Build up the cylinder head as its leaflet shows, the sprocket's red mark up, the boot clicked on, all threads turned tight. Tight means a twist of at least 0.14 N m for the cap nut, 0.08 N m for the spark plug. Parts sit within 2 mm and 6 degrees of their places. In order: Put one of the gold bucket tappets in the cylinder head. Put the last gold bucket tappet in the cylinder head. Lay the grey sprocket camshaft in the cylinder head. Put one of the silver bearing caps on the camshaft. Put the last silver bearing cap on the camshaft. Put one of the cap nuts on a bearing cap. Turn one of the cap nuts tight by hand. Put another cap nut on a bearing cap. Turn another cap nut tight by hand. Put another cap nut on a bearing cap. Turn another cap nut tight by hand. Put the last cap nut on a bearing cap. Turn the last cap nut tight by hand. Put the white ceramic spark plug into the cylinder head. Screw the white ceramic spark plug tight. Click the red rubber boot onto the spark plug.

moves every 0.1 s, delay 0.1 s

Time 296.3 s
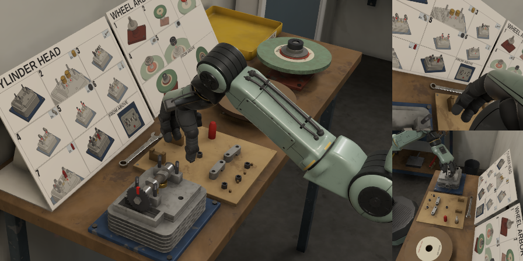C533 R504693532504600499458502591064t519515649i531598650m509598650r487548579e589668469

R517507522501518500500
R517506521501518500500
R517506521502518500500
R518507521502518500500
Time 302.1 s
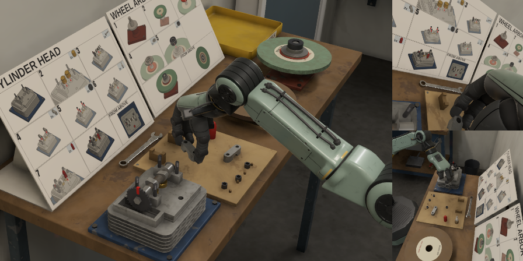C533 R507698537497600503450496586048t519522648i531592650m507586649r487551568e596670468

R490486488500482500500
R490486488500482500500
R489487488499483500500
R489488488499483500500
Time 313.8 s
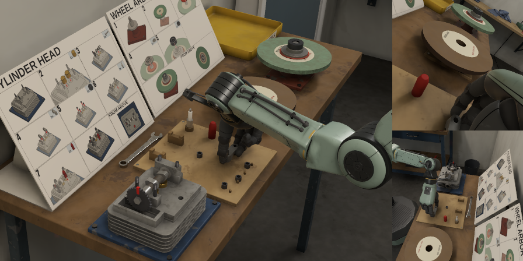C533 R534725574493600505559500581043t520517648i531593650m508566650r487549580e587663485

Rt500510500i499496500m500501500r500500497
Rt500512499i499495500m500500499r500500496
Rt500508500m500498499
Ri499493499m500497499r500500497
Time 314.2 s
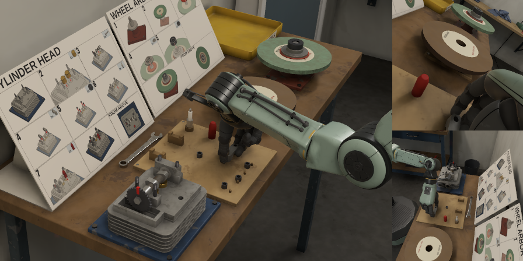C533 R534725574493600505558500581041t520520649i531594650m508565650r487549577e587663485

Rr500500497
Rt500507499m500498500r500500497
R500498499t500509498r500501497
R499490497500497500500t500512498i499492499m500498499r500501497
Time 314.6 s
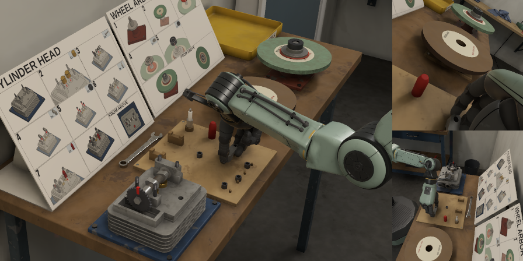C533 R534725574493600505559500581040t520519649i531593650m508564649r487549573e587663485

R496482493500494499500m500497498r500501497
R489478484500489500500r500501497
R483478476500484500500t501513498i499491499
R482480472500481499500r500501498
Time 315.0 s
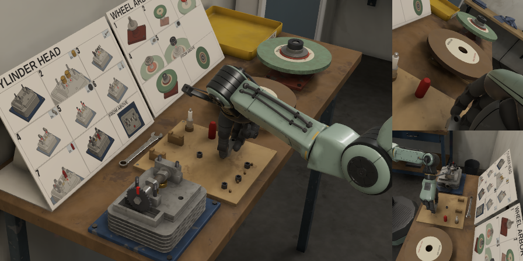C533 R532718570492600504550500586039t520520649i531593650m508563649r487550569e588664481

R480480471500481500500t501514498i499490499r500501499
R480481471500481500500t501516498i499489499m499497499
R480482471500481500500
R480482471499482501500i498488498
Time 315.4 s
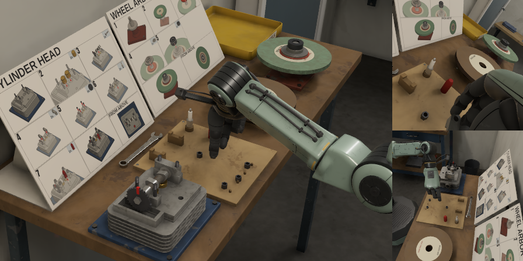C533 R523709558492600503523499597038t520521648i531593650m508563648r487551568e592668474

R480482471499482500500i498487498m500499500
R480481471500481500500
R480481470500481500500
R480481470499481500500
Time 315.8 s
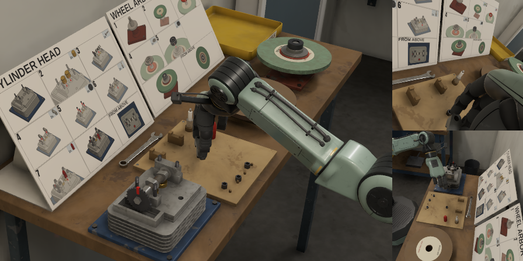C533 R513701545492600501495499600037t520522649i531594650m507561648r487551568e593669470

R480481471499481501500
R480481472499482501500
R479482471499482500500
R479481471500481500500
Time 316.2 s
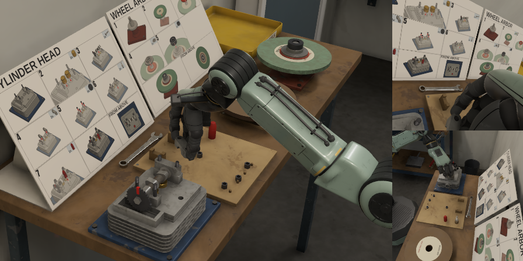C533 R504693532492600498466499594037t520522649i531594650m507561648r487551568e593669467

R480481470499481500500m500501500
R480481471499481501500
R479484471499481501500
R480493472499482500500
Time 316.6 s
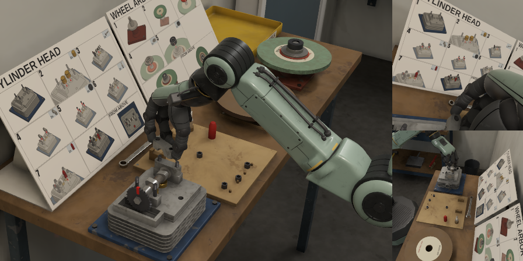C533 R494684519493600496440499580037t520522649i531594650m507562648r487551568e589668467

R483504475500483500500
R489516485500485501500
R496523494499488501500
R500521500499493501500
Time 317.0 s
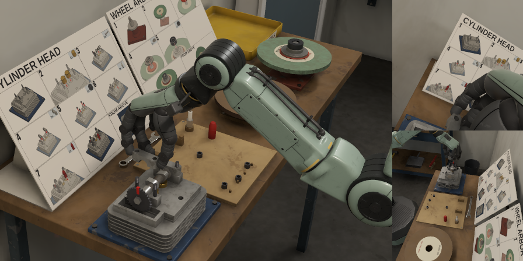C533 R487686509494600495421499562037t520522649i531594650m507562648r487551568e587668466

R501516502
R501508501t501512498m501502501
R500502500500500500500t501510499i498489499
R500500500i498489498
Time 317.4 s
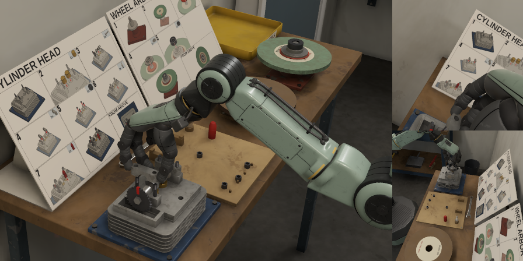C533 R487692508494600493418499557037t520522649i531594650m508562648r487551568e590669466

Rm500502501
R501500500t500510499i499491499
R501500499501500501500t500509498i499492499
R502500498t500508499
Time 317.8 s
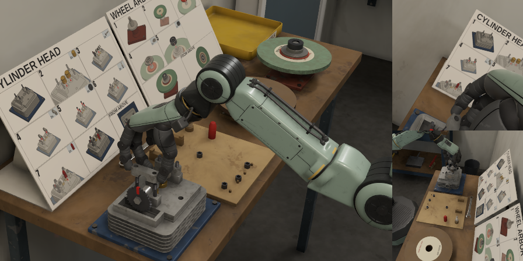C533 R487693508494600493418499557038t520522649i531594650m508562649r487551568e590669466

R502502499501500501500t500507499i499492499
R501504500m500502501
R500506500
R500506500t500506499
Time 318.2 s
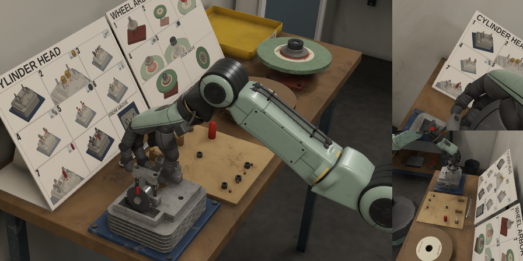C533 R487693508493600495418497557038t520522649i531595650m508563649r487551568e592669465

R500505500
R500505500r500500501
R500505500i499491499
R500506500
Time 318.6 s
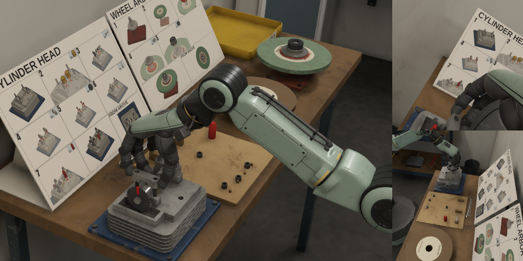C533 R487696508493600495418497557039t520521648i531594650m508563649r487551568e592670464

R500505500
R500505500
R501506500
R501508500t501508499
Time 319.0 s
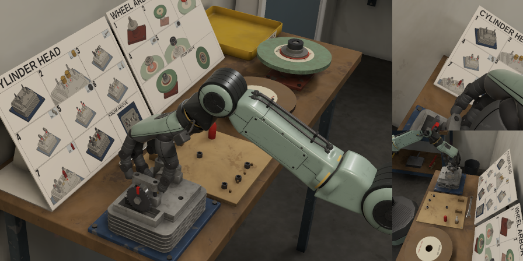C533 R487698508493600495418497557039t519520648i531593650m508564649r487551569e593670464

R500507500t501507499i499493499
R500506500
R501506500
R501507500t501508499i499492499
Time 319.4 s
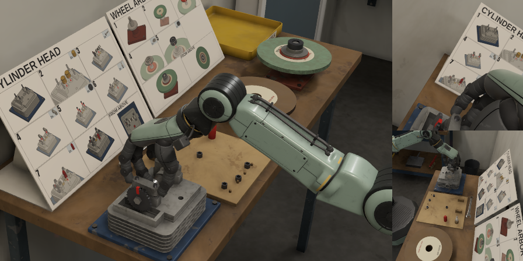C533 R487700508493600495418497557039t520520648i531593650m508563649r487551569e594670464

R499500500500500500500t500510499
R500500500r500500499
hold
Rt501510499
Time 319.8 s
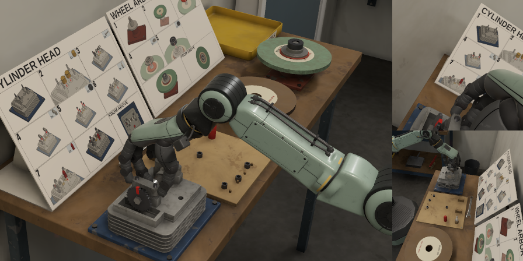C533 R487700508492600495418496556039t520520648i531593650m508563649r487551568e594670464

hold
hold
hold
R500500501498500498500
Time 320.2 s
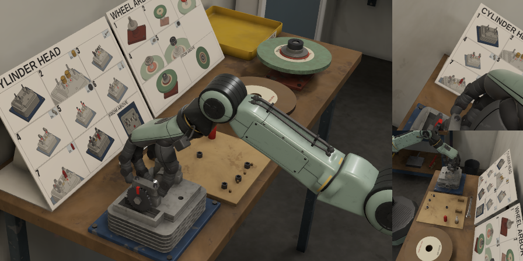C533 R487700508492600495418496557039t520521648i531593650m508563649r487551568e594670464

R500499501497501496500
R500501501498501497500t501507500i499494500
R500504501499500499500
R501506500i499492499r500500501
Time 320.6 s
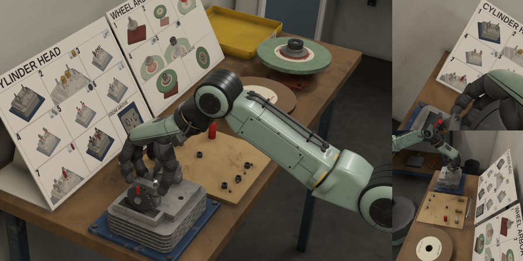C533 R487700508496600493418501557039t520521649i531594650m508564649r487551568e592669465

R501508500t500509499i499491499
R500499500t500510499
Rr500500499
Ri498492499
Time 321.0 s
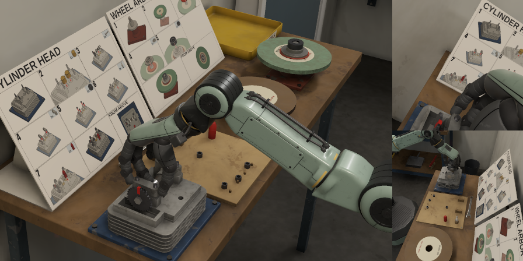C533 R487700508496600492418501557039t520521649i531593650m508563649r487551568e591669465

hold
hold
hold
R500500500t501507499i499494499
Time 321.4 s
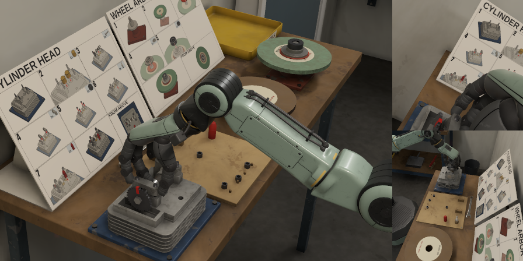C533 R487700508496600492418501557039t520521649i531594650m508563649r487551567e591669465

R500499500502500499500r500500501
Ri499492499
R500502500
R500504500
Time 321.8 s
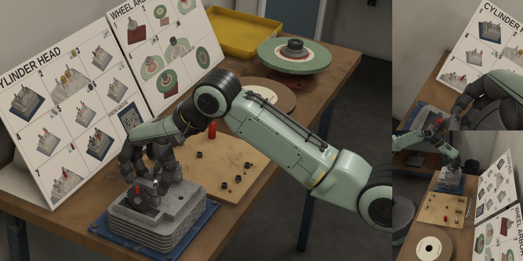C533 R487700508497600494418501557039t520521649i531594650m508564649r487551568e591669465

R501506500
R501507500t500508499i499491499
R500500500500500500500t500510499
R500500500500500499500r500500499
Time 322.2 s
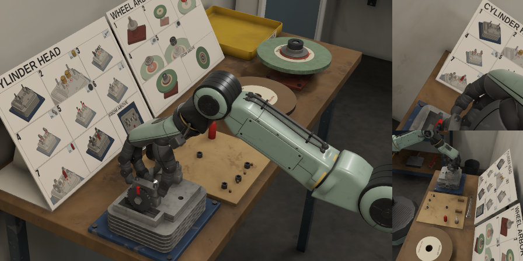C533 R487701508496600494418500557038t520520649i531593650m508562648r487551568e591669465

Ri499492499
hold
hold
hold
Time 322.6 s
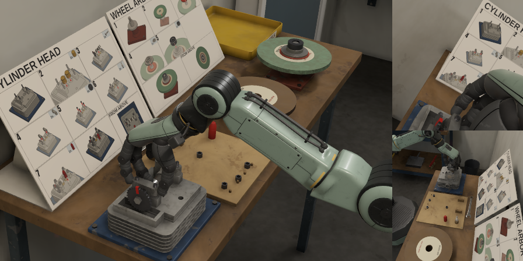C533 R487700508497600494418501557039t520521649i531593650m508563649r487551567e591669465

R501501500
R501500500
R501499500500499500500
R500501500500498500500t500508499i499493499
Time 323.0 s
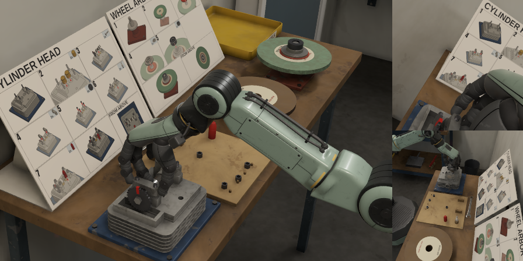C533 R487700508497600494418501557039t520521649i531594650m508563649r487551567e591669465

R500503500t500506499i499494499
R500505500t500507499i499493499r500500501
R501507500t500508499i499491499
R501507500t500509499
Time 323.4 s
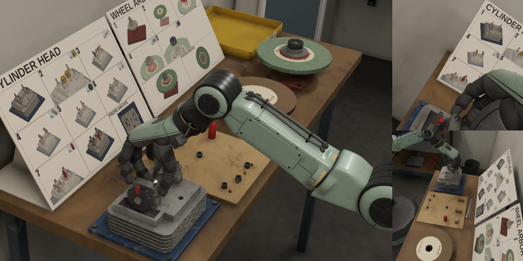C533 R487701508497600494417500555039t520521649i531594650m508562648r487551568e591669465

R500500500t500510498i499491499
Rr500500499
Ri499492500
Ri499492499
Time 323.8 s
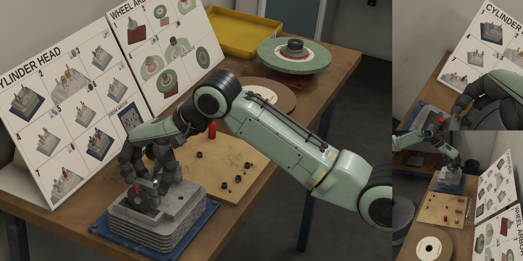C533 R487700508497600494417501555038t520521648i531593650m508563648r487551568e591669465

hold
hold
R501500500
R501499500
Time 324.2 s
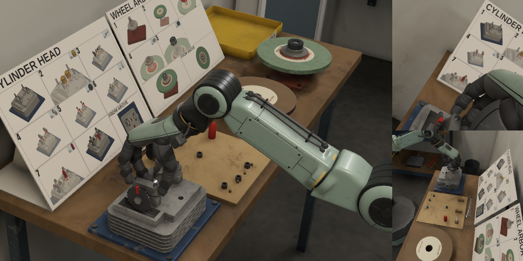C533 R487700508497600494417501555038t520521648i531594650m508563649r487551567e591669465

R500499500t500508499i499492499
R500499500t500506500i499493499r500500501
R500499500
Ri499492499
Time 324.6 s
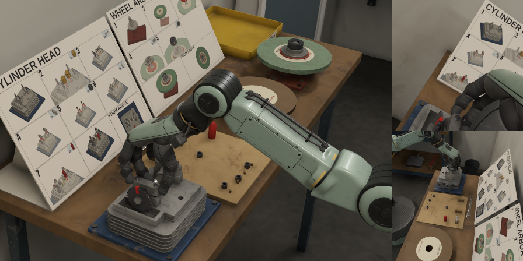C533 R487700508497600494417501555039t520521648i531594650m508564649r487551567e591669465

Rm500502500
Rm501502500
hold
Rm501502500
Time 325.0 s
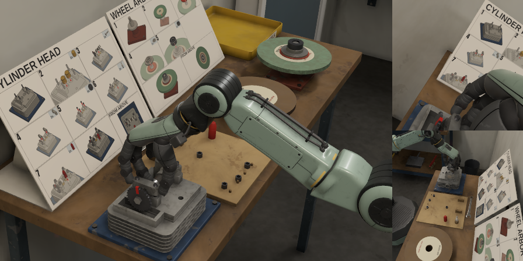C533 R487700508497600494417501555039t519521649i531594650m508564649r487551568e591669465

hold
hold
Rm501502500
hold
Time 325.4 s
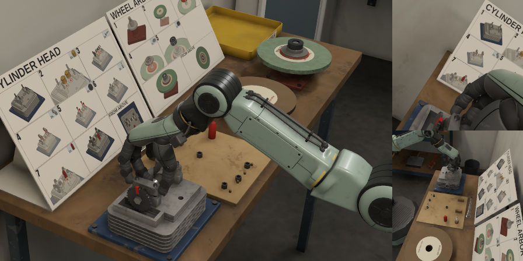C533 R487700508497600494417501555039t520521649i531594650m508564648r487551568e591669465

hold
hold
R500500500499501500500
R500501501497501502500
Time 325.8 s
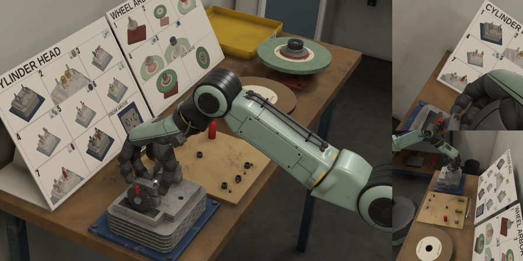C533 R487700508497600494417501556039t520521649i532594650m509565647r487551568e591669465

R501503501497501502500
R501504500
R500504500
R500505500m500502500
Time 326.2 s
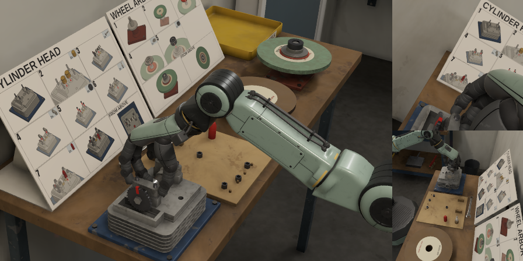C533 R487701508495599491418501557039t520521649i532594650m509564647r487551568e592669465

R500505500
Rm500502500
R501504500m500502500
hold
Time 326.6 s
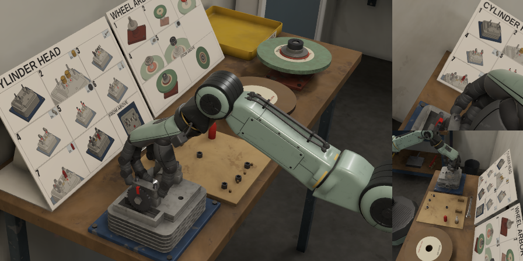C533 R487701508495599491418501557039t520520649i531593650m509564645r487551568e592669465

Rm500503501
hold
R501502500t500503500i499496500m500502501
R500500501t501500500i501500500m500499500
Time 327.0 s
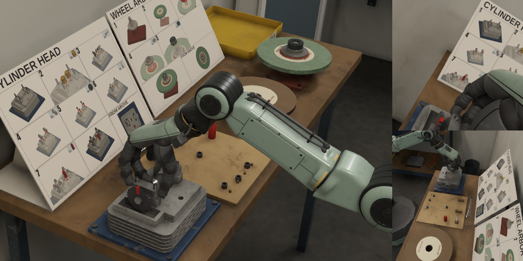C533 R487702508495599491418501557039t519521649i531593650m508564644r487551568e592670465

R500499501t500499500i500501500m501500500
R501499502m500501500
Rt500499500i499501500m500502500
R501498501t500499500i500501500
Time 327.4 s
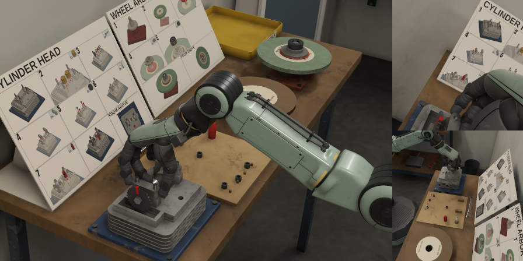C533 R487701508495599491418501557042t520519649i532595650m509564644r487551568e592669465

R501497502t500495500i500505500m500507501
R500497502t500494500i500509500m500520504r500498505
R500496502t500492500i499510500m501528505r500497508
R500496501t500495500m499528504r500497508
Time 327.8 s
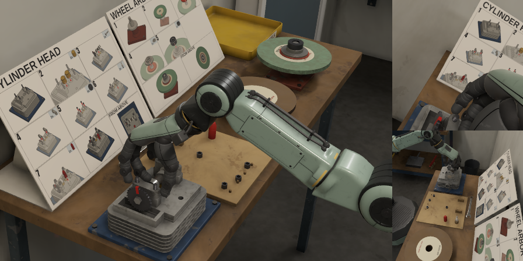C533 R487701509495599491418501557053t520515649i531600650m509573645r487551569e592669465

Rt500499500i500502500m499519502r500499506
Ri500499500m499507501
Rt500502500i500497500
Ri500497500m500498500r500500501
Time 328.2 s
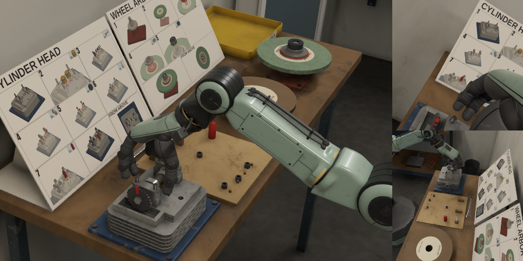C533 R487700509495599491418501557073t519512649i531606650m508601650r487548579e592669466

Ri500497500
R501496501501499499500t500503500m500497500r500500501
R501489503502498498500t500506500i500495500m500494500
R502491509503497495500t500509500i500492500m500491500
R504503517505494491500t500510500i500490500m500495500
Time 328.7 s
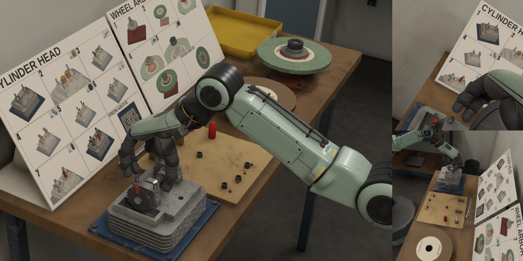C533 R488697510497600493417501556065t519515649i531601650m508597650r487548580e591669466

R504513518506493490500t500503500i500489500m500495500
R503518512506494491500t500503500i500495500m500496500
R502517505505496494500t500499500i500499500m500499500
R501514500t500505499i500499499m500498499r500500498
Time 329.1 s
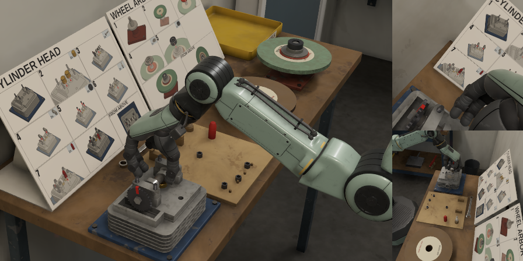C533 R490702517511599501413509548048t519522649i531589650m508590650r487548580e586667469

R500509500t500501500i500498500m500499500r500501500
R500503500t500502500r500501500
Rt500505499i500497500m500497500r500500499
Rt500500499i500499500m501500500r500499500
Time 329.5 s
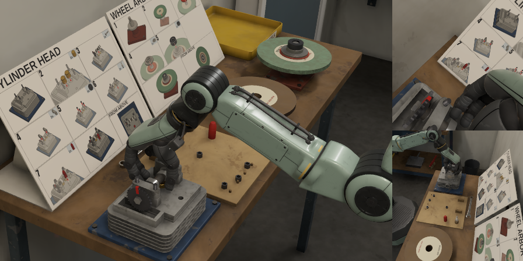C533 R490706517513599503412510547045t519525649i531588650m508588650r487549579e586667469

R500500500t500499500
Rt500501501i500497500m500497500r500500501
Ri500495500m500495500
Rt500504500i500495500
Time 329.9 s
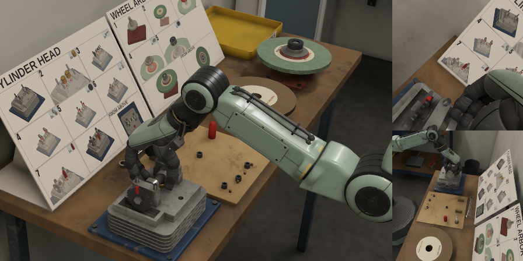C533 R490706517513599503412510547042t519526649i531586650m509587650r487548579e586667469

Rt500505500i500495500m500495500
Rt500505500i500495500m500495500
Rt500504500i500495500m500495500
Rt500505500i500495500m500495500
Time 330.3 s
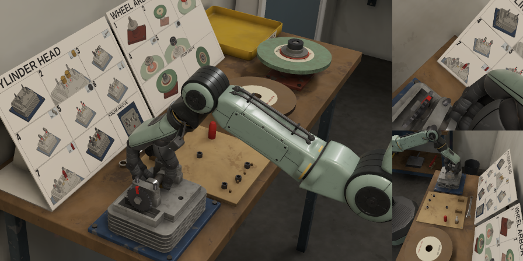C533 R490706517513599503412510547029t520532649i531579650m508580650r487548580e586667469

Rt500505500i500495500m500495500
Rt500505500i500495500m500495500
Rt500505500i500495500m500495500
Rt500501500i500499500m500499500
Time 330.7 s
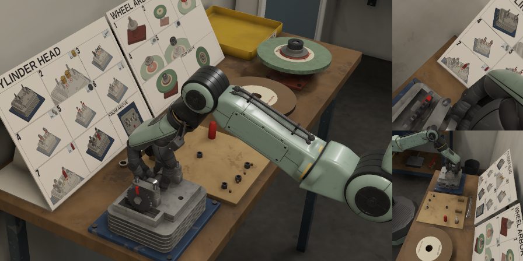C533 R490706517513599503412510547018t520537649i531574650m508574650r487548580e586667469

Rt501510497i499495498m499496498r500500498
Rt502520493i498491496m499492496r500500496
Rt502526490i498488495m499489494
Rt502524491i498488496r500500496
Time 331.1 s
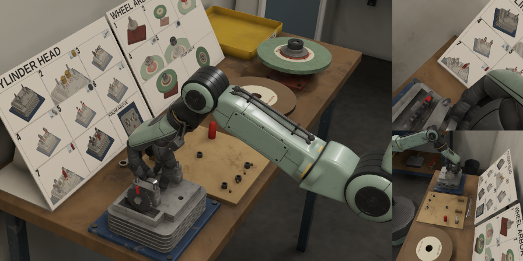C533 R490706517513599503412510547015t520539649i531573650m508573650r487548578e586667469

Rt502524491i498487496m499488495r500500497
Rr500500497
Rr500501497
hold
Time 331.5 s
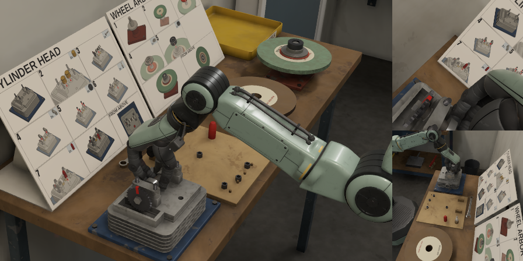C533 R490706517513599503412510547014t520539648i531572650m508573649r487548573e586667468

Rr500501497
hold
R500498501r500501497
hold
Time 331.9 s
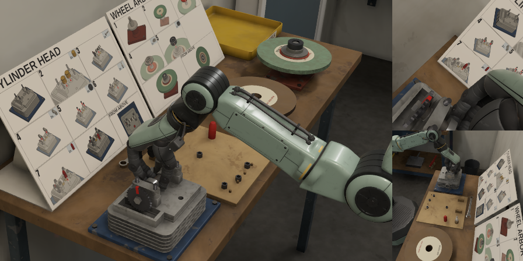C533 R490706517513599503412510547014t520539648i531572650m508572649r487550570e586667468

hold
R501498500501500502500r500501499
R501498500502500504500
R501498500502500504500
